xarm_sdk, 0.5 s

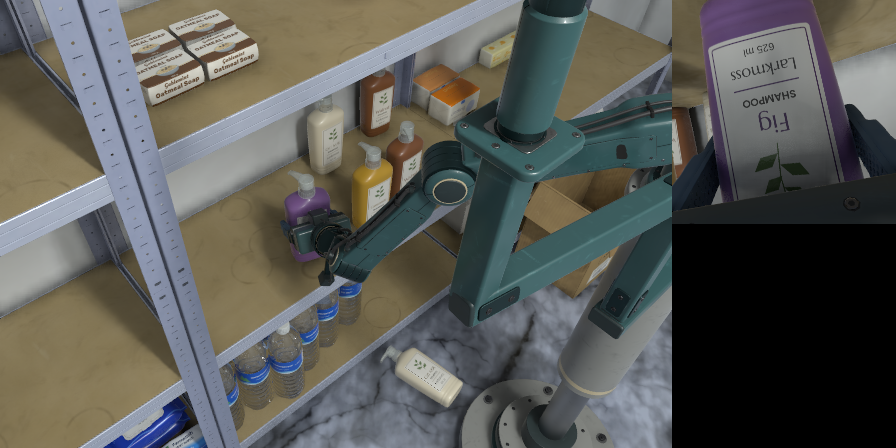R 570 260 587, 84 -26 -47, 30 96 0, 90. Camera -131 777 1519, 51 -44 -74, -64 -76 0
arm.set_servo_cartesian([570.5, 260.1, 586.7, 180.0, 61.9, 162.7])
arm.set_gripper_position(692)

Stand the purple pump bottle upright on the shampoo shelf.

arm.set_servo_cartesian([598.9, 283.7, 588.1, 179.2, 62.1, 170.0])
arm.set_gripper_position(615)
